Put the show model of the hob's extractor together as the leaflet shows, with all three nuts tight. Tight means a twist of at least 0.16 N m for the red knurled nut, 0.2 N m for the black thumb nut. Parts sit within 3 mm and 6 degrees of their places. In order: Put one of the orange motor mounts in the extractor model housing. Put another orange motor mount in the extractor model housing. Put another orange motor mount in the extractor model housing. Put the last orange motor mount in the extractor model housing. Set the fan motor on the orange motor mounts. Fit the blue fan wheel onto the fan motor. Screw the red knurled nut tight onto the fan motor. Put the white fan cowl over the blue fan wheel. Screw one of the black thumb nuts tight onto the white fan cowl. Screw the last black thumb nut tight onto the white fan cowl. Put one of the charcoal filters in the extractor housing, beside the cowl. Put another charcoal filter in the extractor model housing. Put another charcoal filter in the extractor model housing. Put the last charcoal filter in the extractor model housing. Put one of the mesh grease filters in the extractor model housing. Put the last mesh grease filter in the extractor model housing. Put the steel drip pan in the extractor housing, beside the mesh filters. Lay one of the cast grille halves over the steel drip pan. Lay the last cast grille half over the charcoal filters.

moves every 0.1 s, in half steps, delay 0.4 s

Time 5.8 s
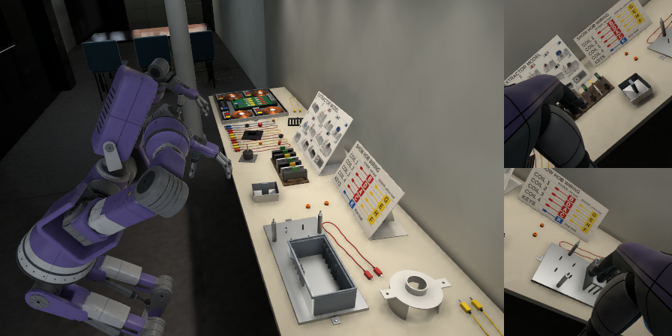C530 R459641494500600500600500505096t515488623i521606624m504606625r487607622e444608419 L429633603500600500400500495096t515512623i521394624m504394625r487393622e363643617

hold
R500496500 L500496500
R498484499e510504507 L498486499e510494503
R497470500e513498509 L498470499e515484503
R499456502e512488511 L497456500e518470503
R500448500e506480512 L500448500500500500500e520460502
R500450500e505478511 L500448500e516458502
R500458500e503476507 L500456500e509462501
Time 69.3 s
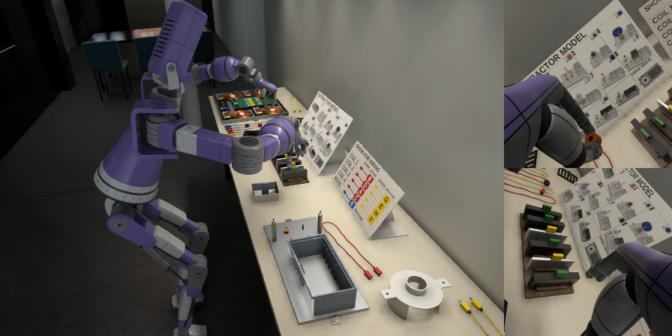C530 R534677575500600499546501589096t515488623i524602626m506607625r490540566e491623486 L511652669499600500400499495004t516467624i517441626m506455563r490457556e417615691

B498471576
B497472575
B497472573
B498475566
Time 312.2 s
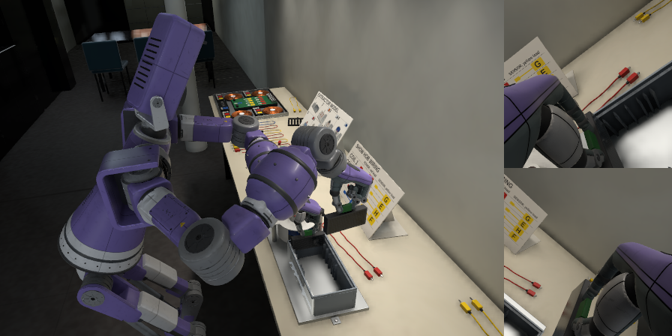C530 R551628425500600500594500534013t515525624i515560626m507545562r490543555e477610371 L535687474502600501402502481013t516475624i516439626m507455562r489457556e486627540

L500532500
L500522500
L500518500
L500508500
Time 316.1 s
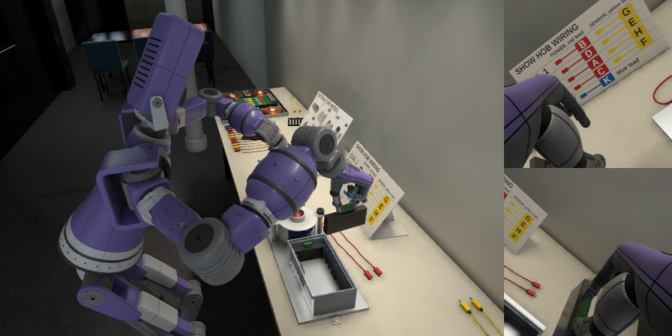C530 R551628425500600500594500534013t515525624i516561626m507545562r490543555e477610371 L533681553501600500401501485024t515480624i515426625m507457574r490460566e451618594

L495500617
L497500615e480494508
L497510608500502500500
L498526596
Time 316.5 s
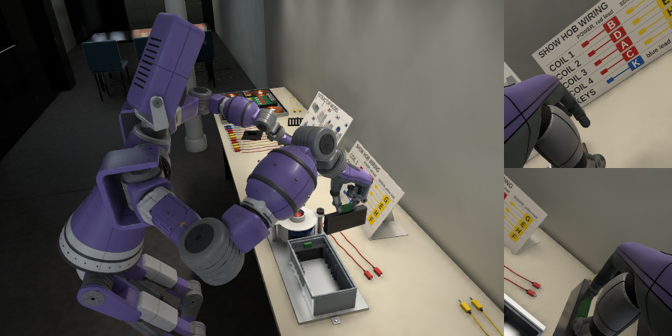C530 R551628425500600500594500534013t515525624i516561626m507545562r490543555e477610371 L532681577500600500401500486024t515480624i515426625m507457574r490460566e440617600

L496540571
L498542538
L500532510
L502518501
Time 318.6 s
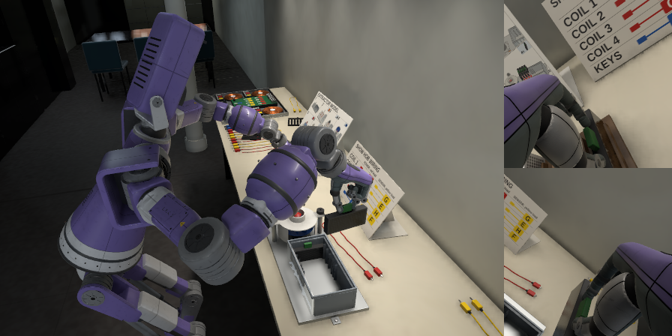C530 R551628425500600500594500534013t515525624i516561626m507545562r490543555e477610371 L536701600500600500402500482024t515480624i515426625m507457574r490460566e443624597

Lt500496500i500504500
Lt500496500i500504500
Li500504500
Lt500496500i500504500
Lt500496500i500504500
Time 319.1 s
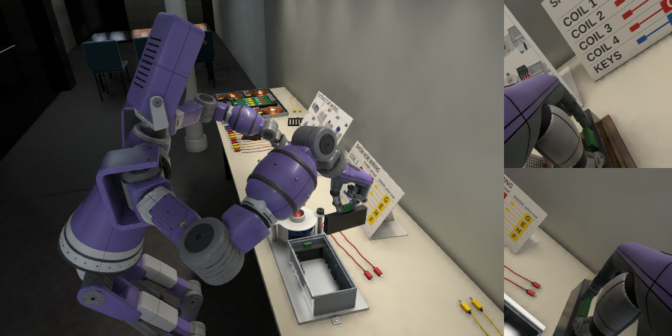C530 R551628425500600500594500534013t515525624i516561626m507545562r490543555e477610371 L536701600500600500402500482019t515477624i515429625m507457574r490460566e443624597

Lt500496500i500504500
Lt500499500i500501500
Lt500496499i501505499r500500499
Lt501491497i502509497m500500497r500500497
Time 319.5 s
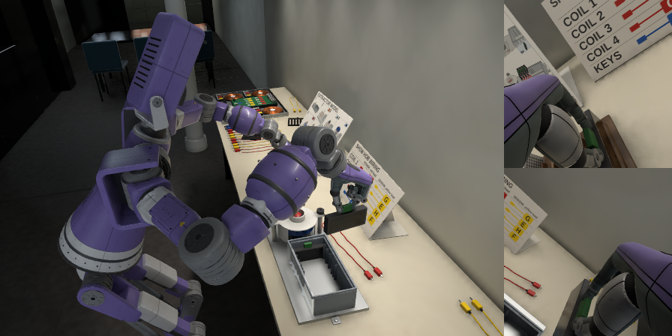C530 R551628425500600500594500534013t515525624i516561626m507545562r490543555e477610370 L536701600500600500402500482013t515473624i515433625m507457574r490460566e443624597

Lt501489497i502511497
L500488500m500500497r500500497
L501470498i501510497m500500497r500500497
L501444488m500500497r500500497
L500426473t501489497m500500497r500500497
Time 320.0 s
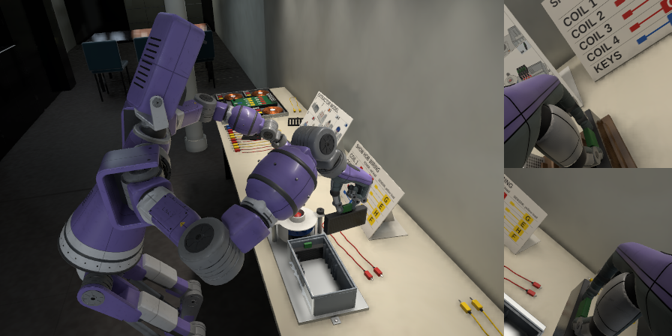C530 R551628425500600500594500534013t515525624i516561626m507545562r490543555e477610370 L536701600500600500402500482011t515471624i516435625m507457572r490460564e443624597

L501412457
L501406447m500500497r500499497
L502410435e502464501
L501420422m500500497r500499498
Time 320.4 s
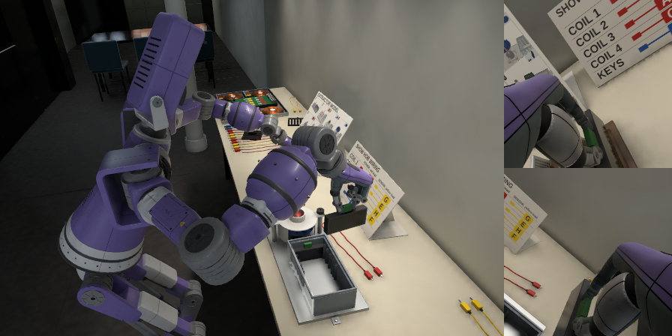C530 R551628425500600500594500534013t515525624i516561626m507545562r490543555e477610371 L536694598500600500402500481011t515471624i516435625m507457568r490460560e442622598

Rt502511497i501488496 L500438410
L499460398m500499498r500499499
L502476391e536488484
L501490388e545490478
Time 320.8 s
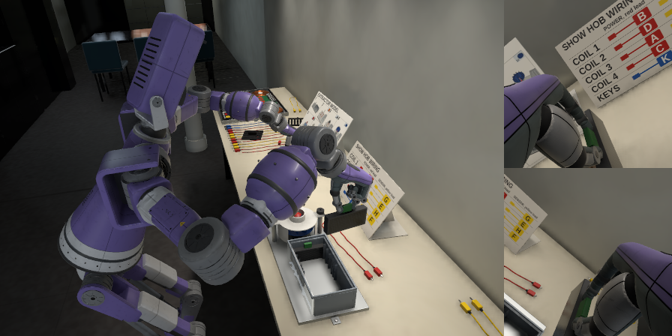C530 R551628425500600500594500534013t515525624i516561626m507545562r490543555e477610370 L536675587501600500402501481010t515471624i515435625m507457565r490459557e439615600

L501498388e551492473
L499500387e555494468
L499502384499500502500
L499502387
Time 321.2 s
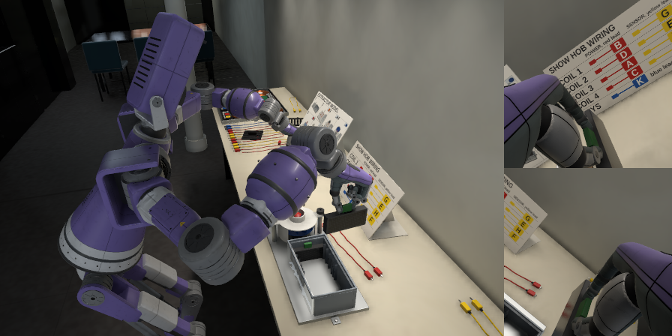C530 R551628425500600500594500534013t516525624i515561626m507545562r490543555e477610371 L536667563501600500402501481011t515471624i515435625m507456563r490458556e447611597

L499502387
L501500388e566498441
L502500384500500500500e566494434
L499500387e565496426
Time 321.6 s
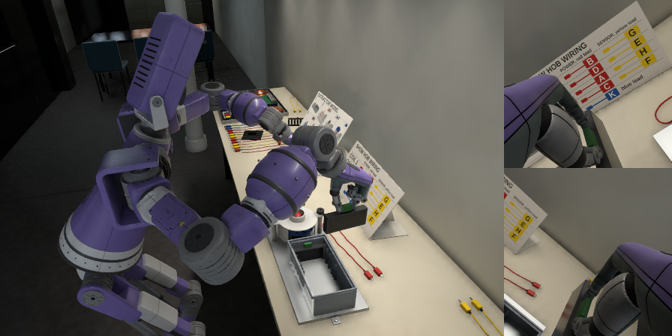C530 R551628425500600500594500534013t516525624i515561626m507545562r490543555e477609370 L536668543500600500402500481011t515471624i515435625m507456563r490458556e455610591

L499498387e561496421
L500500390
L501498385
L501500388
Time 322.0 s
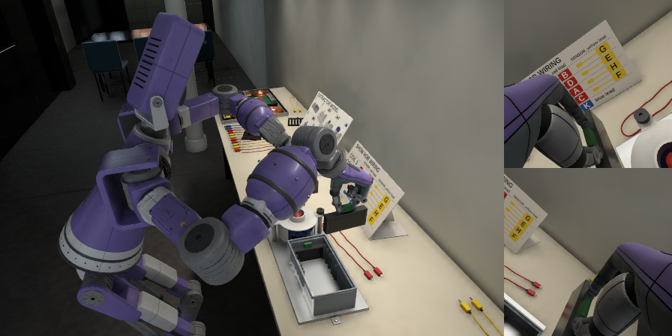C530 R551628425500600500594500534013t516525624i515561626m507545562r490543555e477610371 L536668519500600500402500481011t515471624i515435625m507456563r490458556e468610580

L499502384e541500404
L499500387
L499510394
Rt500511497i502488496 L499534408
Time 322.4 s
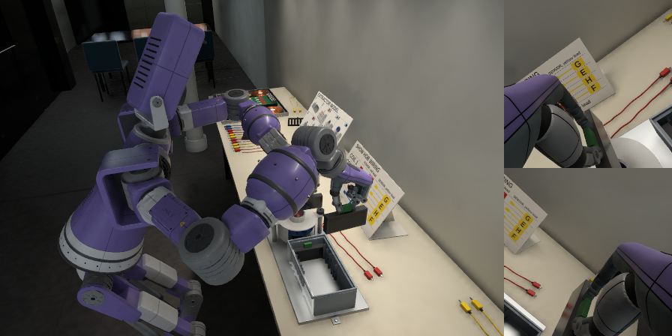C530 R551628425500600500594500534013t516525624i515561626m507545562r490543555e477610371 L536668496500600500402500481011t515471624i515435625m507456563r490458556e480610563

L499546436
L500546468498498499500
L500532493e501512488
hold
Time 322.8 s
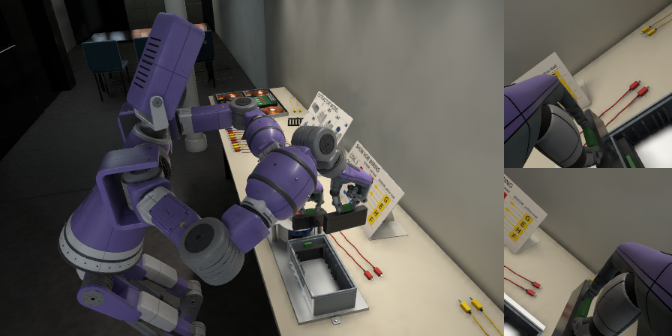C530 R551628425500600500594500534013t516525624i515561626m507545562r490543555e477610371 L536669474500600500402500481011t515471624i515435625m507456563r490458556e487612544

hold
hold
L499510502501500498500
L499520502501498498500
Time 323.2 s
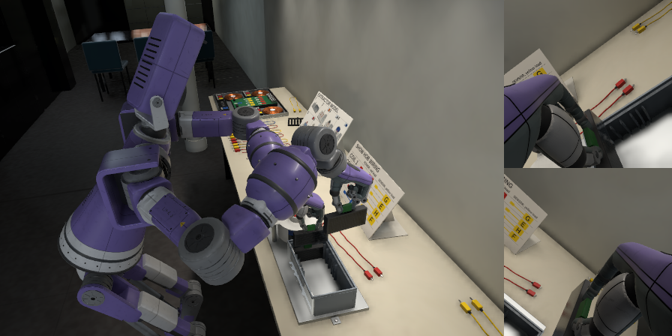C530 R551628425500600500594500534013t515524624i515560626m507545562r490543555e477610371 L536677468500600500402500480011t515471624i515435625m507456563r490458556e488617535

L499530502
L500532500
L500530500
L500522500
L500518500
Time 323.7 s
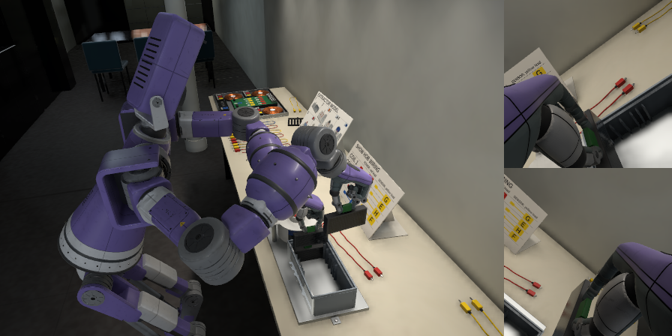C530 R551628425500600500594500534013t515524624i515560626m507545562r490543555e477610370 L535679468501600500402501480011t515471624i515435625m507456563r490458556e488618535

L500516500
hold
hold
hold
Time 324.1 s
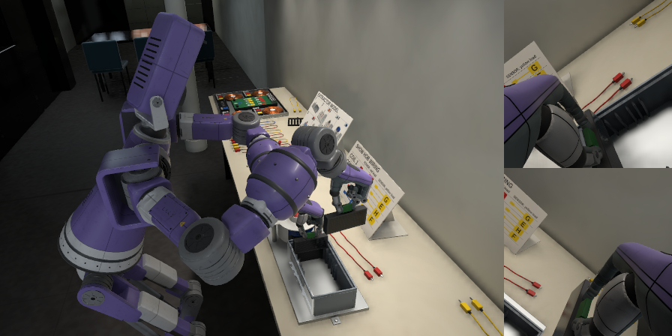C530 R551628425500600500594500534013t515524624i515560626m507545562r490543555e477610370 L536685468501600500402501479011t515471624i515435625m507456563r490458556e488621534

L500516500
L500532500
L498544499
L498544499e492542497
